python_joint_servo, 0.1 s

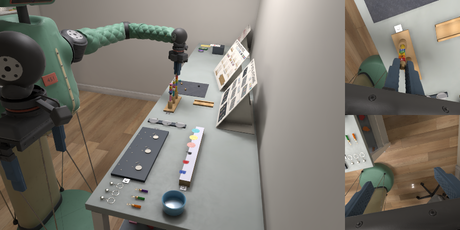R joints 18 109 -6 123 112 -91 30, 508 -538 1191, 0 0 -100, 0 -100 0, 110. L joints 63 87 -57 123 -88 96 95, 562 518 1034, 0 0 -100, 85 -52 0, 12. Torso joints 655. Base. Camera 834 -859 1526, -18 86 -48, 97 23 4
right.servo_j([0.323, 1.895, -0.098, 2.155, 1.957, -1.591, 0.520])
right.gripper.move(0.110)
left.servo_j([1.104, 1.515, -1.003, 2.152, -1.536, 1.669, 1.650])
left.gripper.move(0.012)
torso.move(0.655)
base.move(0.000, 0.000, 0.000)

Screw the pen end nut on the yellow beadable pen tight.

left.servo_j([1.089, 1.515, -0.988, 2.152, -1.538, 1.671, 1.170])
left.gripper.move(0.008)
